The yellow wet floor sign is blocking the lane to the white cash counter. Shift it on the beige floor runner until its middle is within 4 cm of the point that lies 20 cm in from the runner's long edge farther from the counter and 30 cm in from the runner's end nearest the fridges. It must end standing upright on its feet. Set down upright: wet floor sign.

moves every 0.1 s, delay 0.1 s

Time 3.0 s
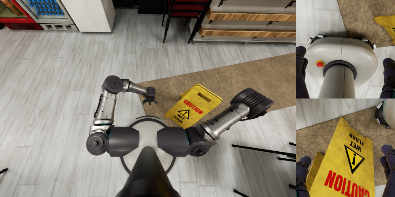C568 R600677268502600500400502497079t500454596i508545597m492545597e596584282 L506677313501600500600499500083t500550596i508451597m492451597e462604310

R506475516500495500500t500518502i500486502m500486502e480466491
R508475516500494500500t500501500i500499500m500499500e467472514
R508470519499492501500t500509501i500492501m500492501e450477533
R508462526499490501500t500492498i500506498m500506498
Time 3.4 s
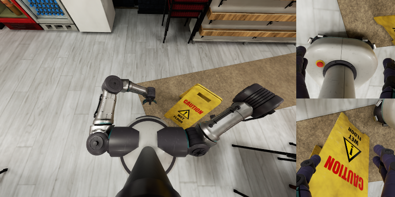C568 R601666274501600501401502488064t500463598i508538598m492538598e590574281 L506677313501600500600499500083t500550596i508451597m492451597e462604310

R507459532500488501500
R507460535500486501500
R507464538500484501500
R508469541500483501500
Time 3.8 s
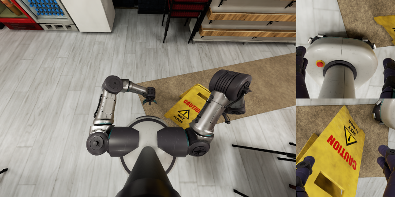C568 R604648287501600500405501470074t500457596i508542597m492542597e569569293 L506677313501600500600499500083t500550596i508451597m492451597e462604310

R509476543500482500500t500499500
R510484545500482500500
R510494546500482501500
R510502547500481501500
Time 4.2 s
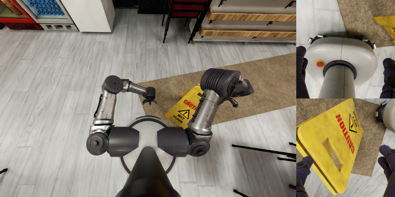C568 R607638305500600500416500446075t500456596i508543597m492543597e563571296 L506677313501600500600499500083t500550596i508451597m492451597e462604310

R509510545500483500500
R508515540501486500500
R507516531501489500500
R506514523500492500500
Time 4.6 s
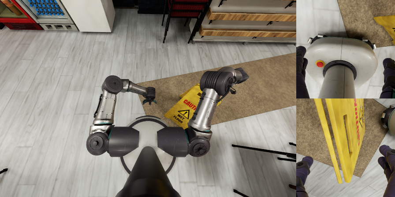C568 R610641320500600500430500429075t500456596i508543597m492543597e567580300 L506677313501600500600499500083t500550596i508451597m492451597e462604310

R504509515500496500500
hold
R502502504
hold
R502503503t500501500i500499500m500499500
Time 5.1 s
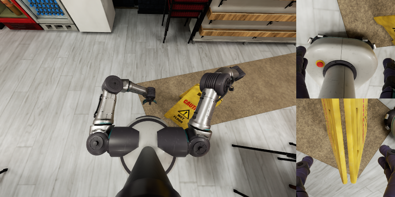C568 R611645326500600500435500424075t500456596i508543597m492543597e570584302 L506677313501600500600499500083t500550596i508451597m492451597e462604310

R501509503t500505500i500495500m500495500
R501519503t500508500i500492500m500492500
R501527503t500510500i500490500m500490500
R500532503t500509500i500489500m500489500
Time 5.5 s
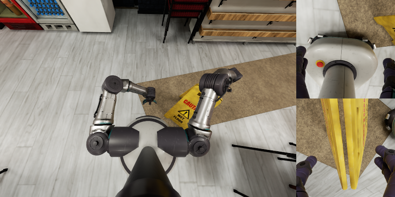C568 R611650326500600500435500424064t500462596i508537597m492537597e570586303 L506677313501600500600499500083t500550596i508451597m492451597e462604310

R501533503t500507500i500489500m500489500
R502530504t500505500i500488500m500488500
R502524504t500505500i500488500m500488500
R501520503t500506500i500490500m500490500
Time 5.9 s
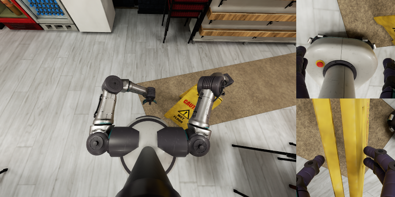C568 R610661326500600500435500424045t500470596i508526597m492526597e571593305 L506677313501600500600499500083t500550596i508451597m492451597e462604310

R502515503i500501500m500501500
R502511504t500503499i500497499m500497499
Rt500510498i500492497m500492497
R502504503t500517496i500485496m500485496
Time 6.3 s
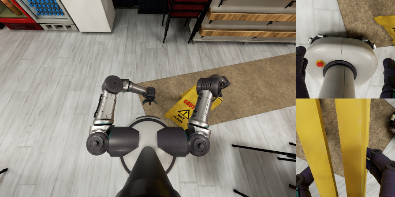C568 R610667326500600500435500424035t500474596i508520596m492520596e572597305 L506677313501600500600499500083t500550596i508451597m492451597e462604310

hold
Rt500519494i500485496m500485496
hold
R502502503
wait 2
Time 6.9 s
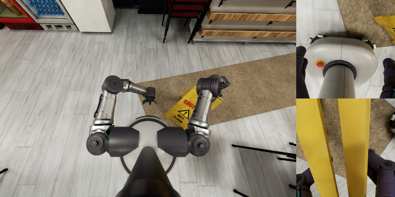C568 R610667326500600500435500424021t500479595i508512595m492512595e572597305 L506677313501600500600499500083t500550596i508451597m492451597e462604310

R502500503
R502496503
R502491503
R502486503
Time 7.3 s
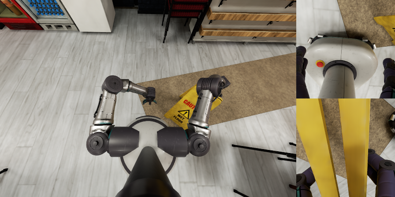C568 R610666326500600500435500424022t500479595i508513595m492513595e572597305 L506677313500600500600500500083t500550596i508451597m492451597e462604310

R502486503
R502487503
R502489503
hold
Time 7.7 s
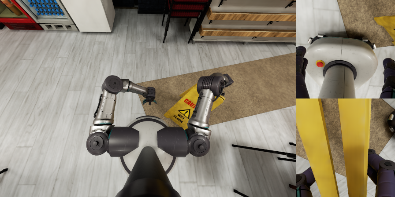C568 R610661326500600500435500424022t500479595i508513595m492513595e571593305 L506677313501600500600499500083t500550596i508451597m492451597e462604310

hold
hold
R501500503
hold
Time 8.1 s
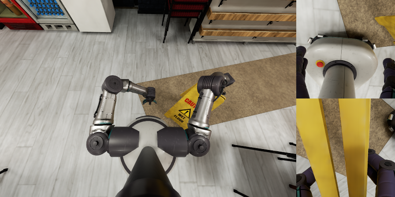C568 R610659326500600500435500424022t500479595i508513595m492513595e571592304 L506677313500600500600500500083t500550596i508451597m492451597e462604310

R500500505500499501500
R499500507500498501500
R497500510500497500500
R495500513500495500500
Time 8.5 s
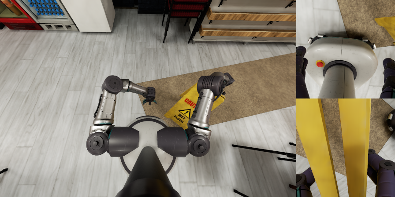C568 R610659327500600500435500424022t500479595i508513595m492513595e571593305 L506677313501600500600499500083t500550596i508451597m492451597e462604310

R493500516500493500500
R491500517500492500500
R490500519500491500500
R488500520500490501500
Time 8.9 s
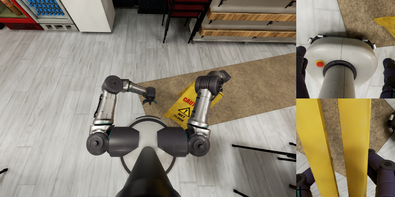C568 R606659332500600500443500418022t500479595i508513595m492513595e568594306 L506677313500600500600500500083t500550596i508451597m492451597e462604310

R487500521500488501500
R486499521500486500500
R486499520500485500500
R486500518500484500500
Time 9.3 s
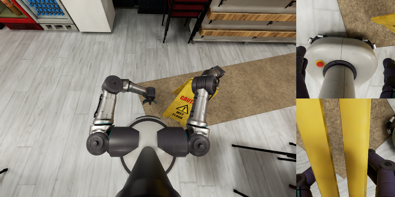C568 R600659339500600500459500409022t500479595i508513595m492513595e566596307 L506677313500600500600500500083t500550596i508451597m492451597e462604310

R486500515500483500500
R486500511500482501500
R487500506500482501500
R488500501500482500500
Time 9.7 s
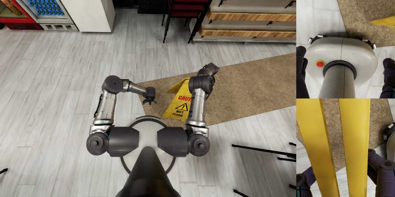C568 R593659344500600500483500401022t500479595i508513595m492513595e563597308 L506677313501600500600499500083t500550596i508451597m492451597e462604310

R490499495500482500500e481474497
R492500490499481500500e483471494
R493500486500482500500
R494500481500483500500
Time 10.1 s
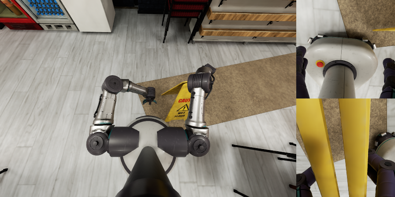C568 R589659342500600500507500400022t500479595i508513595m492513595e559592307 L506677313500600500600500500083t500550596i508451597m492451597e462604310

R495500477499484501500
R496501475500485501500
R497501473500486500500
R497501472500488500500
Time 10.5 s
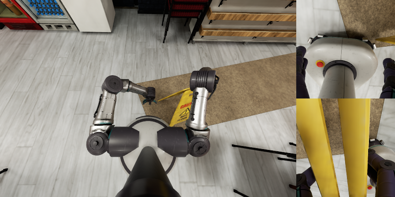C568 R586660332499600500532500405022t500479595i508513595m492513595e558583304 L506677313501600500600499500083t500550596i508451597m492451597e462604310

R496501473499490500500
R495501476499492500500
R494502481500494500500
R493504486500496501500
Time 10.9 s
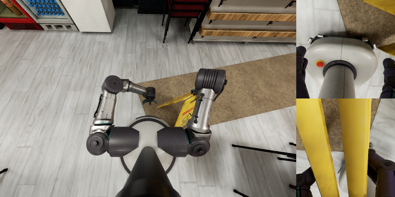C568 R584661319500600500549500413022t500479595i508513595m492513595e560576300 L506677313501600500600499500083t500550596i508451597m492451597e462604310

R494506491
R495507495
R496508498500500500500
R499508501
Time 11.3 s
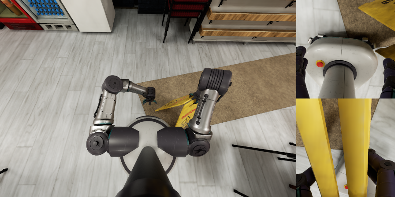C568 R581663314500600500552500414022t500479595i508513595m492513595e561575299 L506677313501600500600499500083t500550596i508451597m492451597e462604310

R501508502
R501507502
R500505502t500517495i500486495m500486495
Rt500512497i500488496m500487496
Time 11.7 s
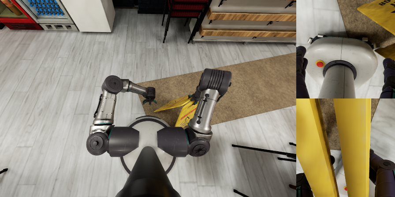C568 R580667313500600500552500414011t500486594i508508594m492508594e563577300 L506677313501600500600499500083t500550596i508451597m492451597e462604310

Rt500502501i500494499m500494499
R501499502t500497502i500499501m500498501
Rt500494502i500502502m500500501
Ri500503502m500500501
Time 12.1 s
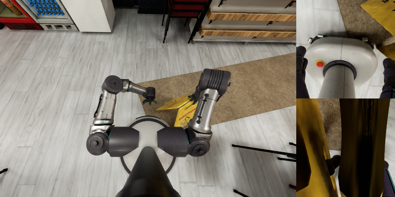C568 R580667313500600500552500414003t500489594i508503593m492504594e563577300 L506677313501600500600499500083t500550596i508451597m492451597e462604310

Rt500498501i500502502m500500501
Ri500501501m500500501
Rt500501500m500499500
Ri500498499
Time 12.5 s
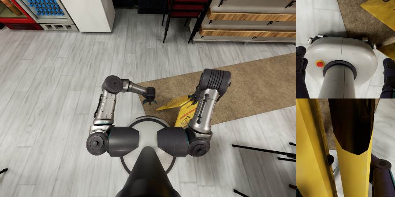C568 R580667313500600500552500414017t500481596i508508596m492509596e563577300 L506677313501600500600499500083t500550596i508451597m492451597e462604310

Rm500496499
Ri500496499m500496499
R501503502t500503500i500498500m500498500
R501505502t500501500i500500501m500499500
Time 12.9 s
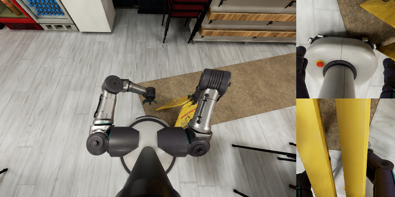C568 R580667313500600500552500414024t500477597i508512597m492512597e563577300 L506677313501600500600499500083t500550596i508451597m492451597e462604310

R501505502t500499500i500501500m500501500
R501505502t500499500
R500504502t500498500i500501500m500501500
Rt500498500i500502500m500502500
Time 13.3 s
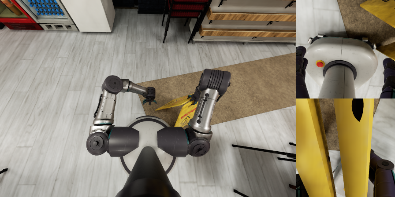C568 R580668313500600500552500414026t500476597i508513597m492513598e564578301 L506677313501600500600499500083t500550596i508451597m492451597e462604310

Rt500495500i500507500m500507500
Rt500492499i500513499m500513499
R501500502t500490499i500515499m500515499
R501499502t500489499i500514499m500515499
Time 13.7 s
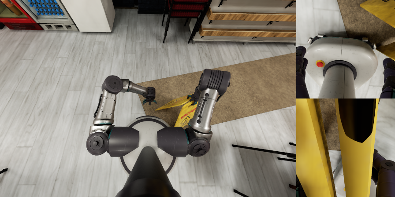C568 R580669313500600500552500414037t500471597i508519597m492519597e564578301 L506677313501600500600499500083t500550596i508451597m492451597e462604310

R501497502t500489500i500513500m500513500
R501495502t500490500i500511500m500511500
R501489502t500495500
R501481502t500499500
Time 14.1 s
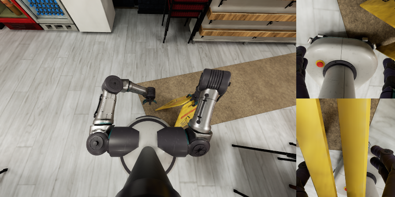C568 R580667313500600500552500414066t500458596i508535597m492535597e563577300 L506677313501600500600499500083t500550596i508451597m492451597e462604310

R501473502t500501500
R501465502t500502500
R501461501t500502500
R501461502t500503500e474472474
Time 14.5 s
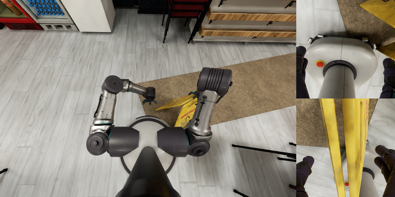C568 R580657313500600500552500414070t500457596i508539597m492539597e557569296 L506677313501600500600499500083t500550596i508451597m492451597e462604310

R501466502e476477476
R502473502
R501482502
R501490502
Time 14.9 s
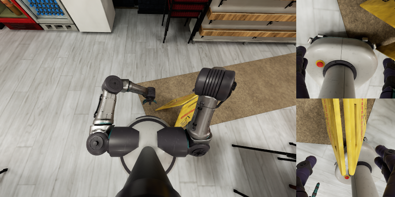C568 R580640313500600500552500414067t500460596i508539597m492539597e551562289 L506677313501600500600499500083t500550596i508451597m492451597e462604310

R501495502
hold
hold
hold
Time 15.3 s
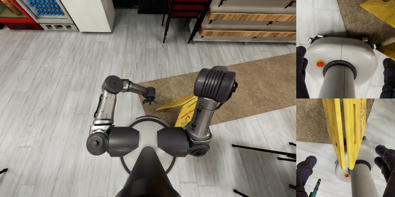C568 R580636313500600500552500414067t500460596i508539597m492539597e550561288 L506677313501600500600499500083t500550596i508451597m492451597e462604310

hold
R501502503
R502503504
hold
R501502503
hold
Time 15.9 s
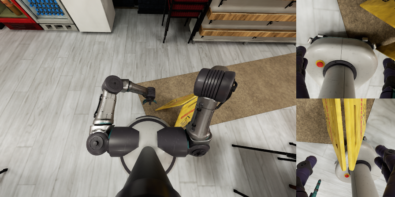C568 R581636314500600500552500414067t500460596i508539597m492539597e550561288 L506677313501600500600499500083t500550596i508451597m492451597e462604310

R501502502
hold
hold
hold
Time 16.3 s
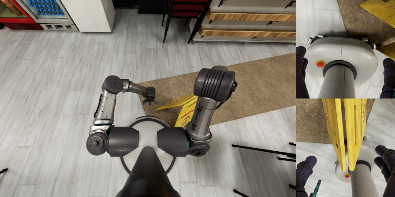C568 R581636314500600500552500414067t500460596i508539597m492539597e550561288 L506677313501600500600499500083t500550596i508451597m492451597e462604310

hold
hold
hold
hold
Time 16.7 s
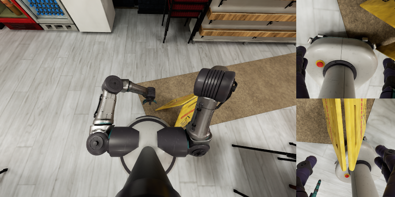C568 R581636314500600500552500414067t500460596i508539597m492539597e550561288 L506677313501600500600499500083t500550596i508451597m492451597e462604310

done
